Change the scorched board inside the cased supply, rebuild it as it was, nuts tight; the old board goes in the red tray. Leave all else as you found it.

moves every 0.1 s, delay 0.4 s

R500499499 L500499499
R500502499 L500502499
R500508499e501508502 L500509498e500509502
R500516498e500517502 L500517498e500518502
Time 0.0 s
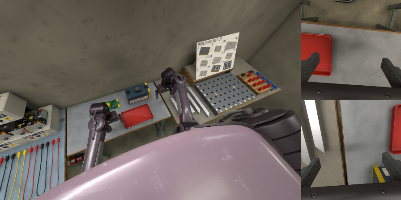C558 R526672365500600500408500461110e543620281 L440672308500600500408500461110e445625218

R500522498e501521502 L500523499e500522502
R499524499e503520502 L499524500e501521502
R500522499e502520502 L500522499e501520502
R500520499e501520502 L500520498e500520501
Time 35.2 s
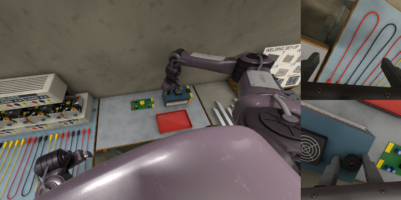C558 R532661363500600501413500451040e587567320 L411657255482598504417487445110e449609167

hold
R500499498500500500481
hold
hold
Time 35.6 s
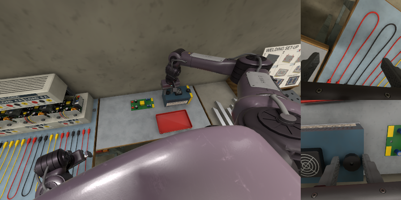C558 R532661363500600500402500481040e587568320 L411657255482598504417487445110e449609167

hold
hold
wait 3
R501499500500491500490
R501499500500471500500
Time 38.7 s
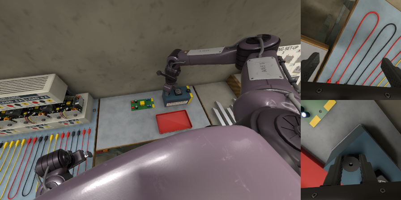C558 R531661363500600500540500592029e583554324 L411658255482598504417487445110e450609167

R502499499500455500500
R502499499500476500500
hold
hold
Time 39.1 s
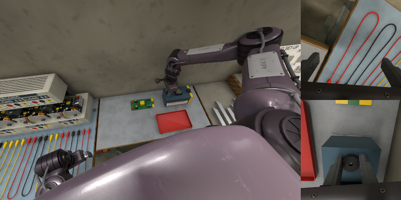C558 R532661362500600500462500593029e582550325 L411657255482598504417487445110e450609167

R502499499500500499512
hold
R502499499500501500500
hold
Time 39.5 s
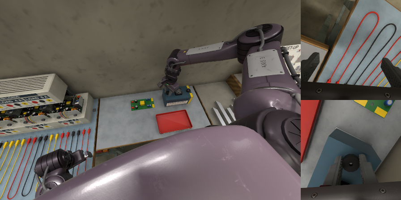C558 R532661362499600500435500576029e581548326 L411657255482598504417487445110e450609167

hold
hold
R499499499500502500500
R499499499500518500500
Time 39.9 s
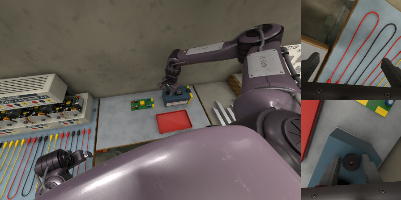C558 R532661362500600500435500576041e581548326 L411657255482598504417487445110e450609167

R499499499500538500500
R500499499500549500500
R501499499500551500500
R500499499500552499500e501507499
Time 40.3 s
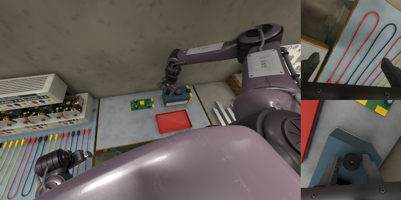C558 R532661362500600500439500579041e580548326 L411657255482598504417487445110e449609167

R500499499500552499500
R499499499500552500500
R500499499500552500500
R500499498500552500500e501504499
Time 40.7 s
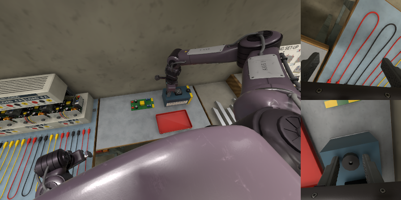C558 R532661363500600500507500600041e582552325 L411657255482598504417487445110e449609167

R500499498500552500500
R500499499501551500500
R500500499500551500500
R499499499500552500500
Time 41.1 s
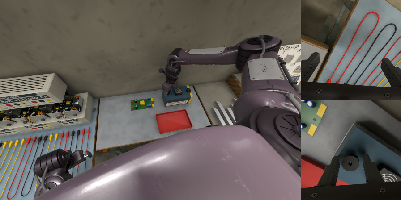C558 R532660363500600499576501565041e584555324 L411657255482598504417487445110e449609167

R500499499500552499500
R500499499500551500500
R500499499500552500500e500505499
R500499498500552500500
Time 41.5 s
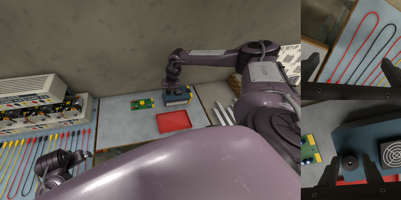C558 R532660363499600500600501493041e585558323 L411657255482598504417487445110e449609167

R499499498500551500500
R500500499500552500500
R500500499500552500500
R500499499500552500500e499504500
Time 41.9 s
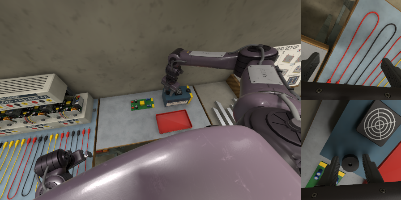C558 R532660363500600500566500425041e586561322 L411657255482598504417487445110e449609167

R500499499500552500500
R500499499500551500500
R500499498500550500500
R499499499500534500500
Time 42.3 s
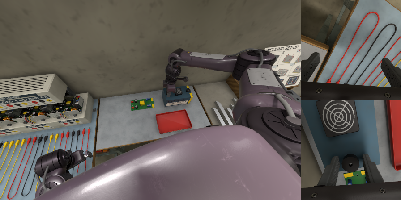C558 R532661362500600500493500400041e586564321 L411657255482598504417487445110e449609167

R500499499500514500500
hold
hold
R499499498500499500481
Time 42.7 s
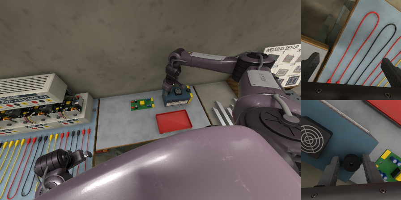C558 R532660362500600500428500431041e587566320 L411657255482598504417487445110e449609167

hold
hold
hold
hold
hold
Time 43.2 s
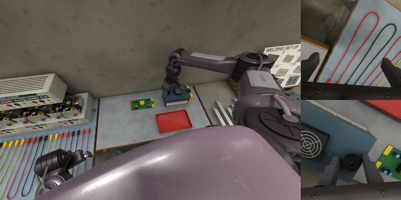C558 R532660363500600500424500435041e587567320 L411657255482598504417487445110e449609167

R500499499500499500500
R500499499500482500500
R500499499500460500490e499493502
R500499499500448500500
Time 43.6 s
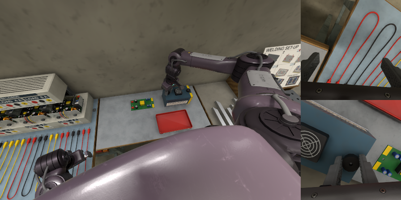C558 R532660362500600500424500435029e587567320 L411657255482598504417487445110e449609167

R500499499500446500500
R500499499500446500500
R500500499500446500500
R500500499500445500500e497492503
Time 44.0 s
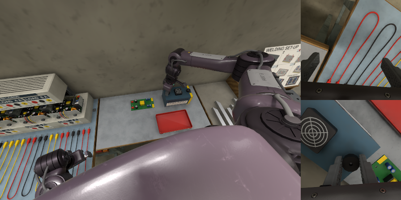C558 R532660363500600500455500411029e586565321 L411657255482598504417487445110e449609167

R500500498500445500500
R500500498500446500500
R500500498500446500500
R500500498500445500500
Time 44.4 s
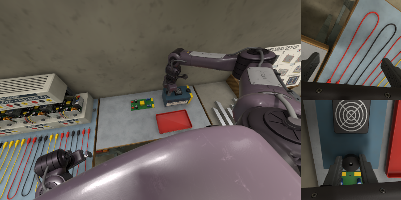C558 R532660363500600500535500406029e586563322 L411657255482598504417487445110e449609167

R500500498500445500500e495491504
R501500498500446500500
R501500498500445500500
R501500498500445500500
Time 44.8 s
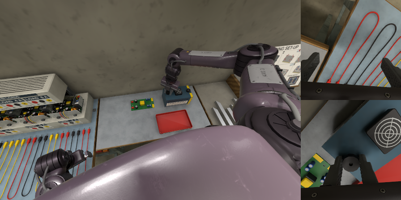C558 R532660363500600500592500462029e585560322 L411657255482598504417487445110e449609167

R501500498500446500500
R501500498500446500500
R501500498500445500500e496490502
R502500498500446500500
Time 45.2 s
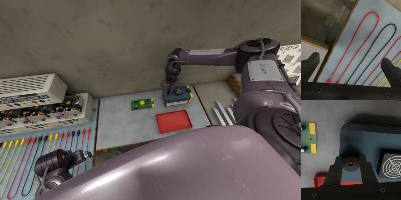C558 R532660363500600500591500542029e584556324 L411657255482598504417487445110e450609167

R502500498500446500500
R502500498500446500500
R502500499500447500500
R501498499500464500500
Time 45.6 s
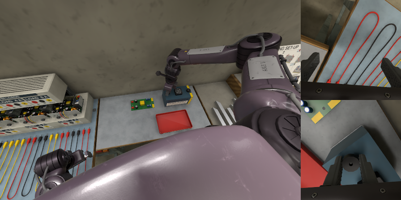C558 R531660363500600500530500595029e583553325 L411657255482598504417487445110e450609167

R501496499500485499500e495494502
R501496499e497495502
hold
R501498499500501500500
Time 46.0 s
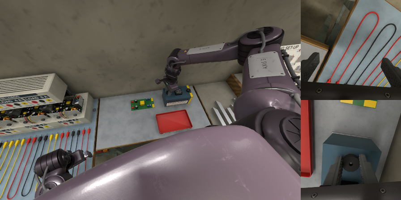C558 R531660363499600500455500589029e582550325 L411657255482598504417487445110e450609167

hold
hold
R501494499
R501489499
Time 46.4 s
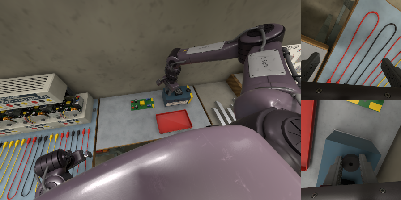C558 R532659362500600500449500586029e581548325 L411657255482598504417487445110e450609167

R498477498500510500500
R493465495500521500500
R480470489500528500500
R466486482500530499500
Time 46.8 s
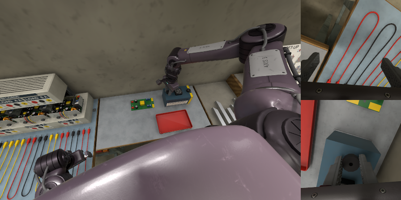C558 R532658362500600500449500586029e582548325 L411657255482598504417487445110e450609167

R460504478500530499500
R459515479500530500500
R461521479500531500500
R461522479501531501500e469515509
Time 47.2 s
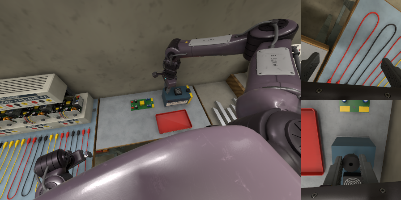C558 R525647359500600500480500598029e583545324 L411657255482598504417487445110e449609167

R461522478501531501500e468518507
R462521478500530500500e466522505
R462522478500530500500e464522503
R462522479500531500500e465524500
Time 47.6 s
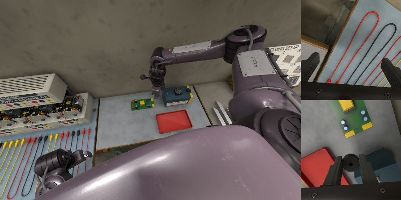C558 R508654350501600499525500597029e572550329 L411657255482598503417487445110e450609167

R462522480500531500500e464525497
R462522479501530500500
R466525481501529501500
R473530484500528501500
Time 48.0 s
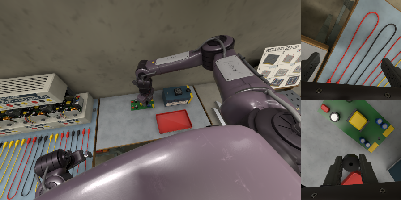C558 R491664341500600500566500575029e557558331 L411657255482598504417487445110e450609167

R484529491500524501500
R493526495501518500500
R498519499501510500500
R501513499
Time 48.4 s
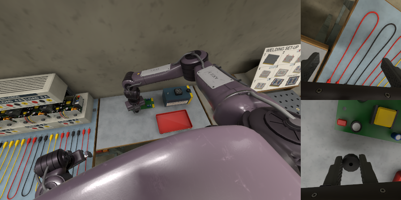C558 R476675333500600500592500539029e542570329 L411657255482598504417487445110e450609167

R502507500
hold
hold
hold
